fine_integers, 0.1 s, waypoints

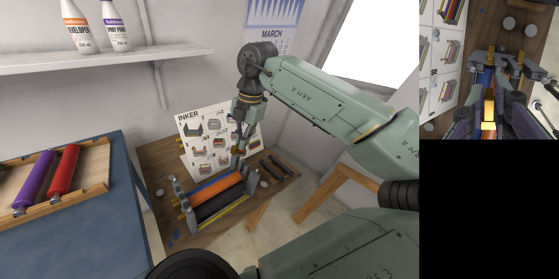R 561 -225 1048, 0 0 -100, -91 -42 0, 10. Base. Head -15 39. Camera 238 -23 1356, 74 -21 -64, -27 -96 0
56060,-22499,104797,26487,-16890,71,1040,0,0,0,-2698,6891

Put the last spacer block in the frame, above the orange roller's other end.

54657,-26932,103483,25404,-18474,71,0,58,-53,-4,-2698,6891
